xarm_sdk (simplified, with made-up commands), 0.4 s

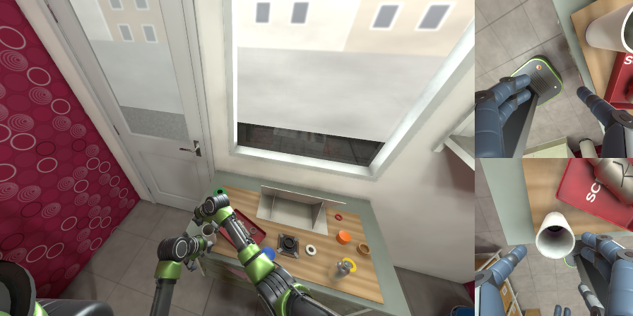R 509 187 176, 0 0 -100, -18 -98 0, 75, tips 0 -47 145, 12 45 147, -12 45 146. L 371 188 165, 0 0 -100, 75 -67 0, 64, tips 0 41 146, 12 -40 147, -12 -40 147. Base. Camera 117 8 982, 75 6 -66, 8 -100 0
right.set_servo_cartesian([508.6, 187.4, 176.3, -180.0, -0.1, -10.6])
right.set_gripper_position(504)
right.move_thumb(0.0, -46.5, 145.0)
right.move_index(11.5, 45.4, 146.5)
right.move_middle(-11.5, 45.4, 146.4)
left.set_servo_cartesian([371.4, 187.5, 164.8, -179.9, 0.2, 48.3])
left.set_gripper_position(431)
left.move_thumb(0.0, 41.1, 145.8)
left.move_index(11.5, -40.1, 146.6)
left.move_middle(-11.5, -39.8, 146.5)
base.move(0.0, 0.0, 0.0)

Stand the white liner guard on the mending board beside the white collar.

right.set_servo_cartesian([506.9, 187.0, 139.9, -180.0, -0.1, -10.6])
right.set_gripper_position(511)
right.move_thumb(0.0, -46.8, 145.0)
right.move_middle(-11.5, 45.7, 146.4)
left.set_servo_cartesian([371.4, 187.6, 164.7, -179.8, 0.1, 48.3])
left.set_gripper_position(434)
left.move_thumb(0.0, 41.0, 145.9)
left.move_index(11.5, -39.9, 146.6)
left.move_middle(-11.5, -39.5, 146.5)
